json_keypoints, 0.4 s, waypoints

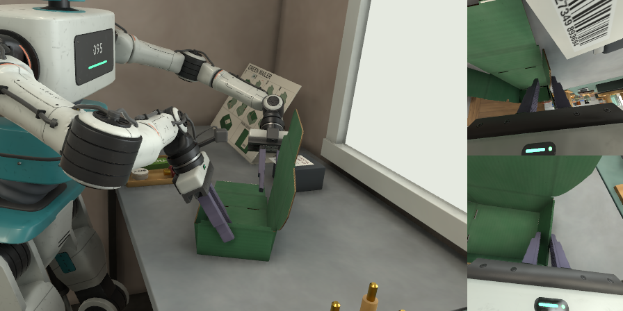R 460 -95 58, 52 4 -86, 4 -100 -2, 23. L 543 148 63, 5 -78 -63, 100 4 2, 30. Base. Camera 515 -913 536, -6 93 -35, 99 10 8
{"right": {"points": [398.2, -99.5, 160.7, 459.2, -73.6, 58.4, 461.0, -116.3, 57.5]}, "left": {"points": [537.4, 240.9, 137.8, 567.6, 148.7, 63.0, 518.1, 146.6, 62.0]}, "base": [0.0, 0.0, 0.000]}

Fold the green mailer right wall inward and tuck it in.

{"right": {"points": [398.6, -103.4, 154.8, 458.1, -85.0, 51.0, 459.2, -116.2, 50.9]}, "left": {"points": [494.8, 272.6, 194.3, 511.7, 181.7, 115.6, 477.2, 190.0, 107.2]}, "base": [-0.1, -0.1, 0.000]}
